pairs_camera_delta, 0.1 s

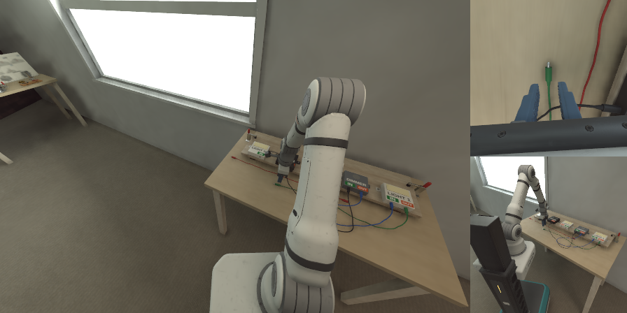R 237 113 857, 0 71 70, 28 -67 68, 25. Base. Camera 1551, 0 -71 -70

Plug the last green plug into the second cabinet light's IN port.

position x=-6 y=+7 z=+10 rotation rx=+0.3 ry=-0.2 rz=+0.2
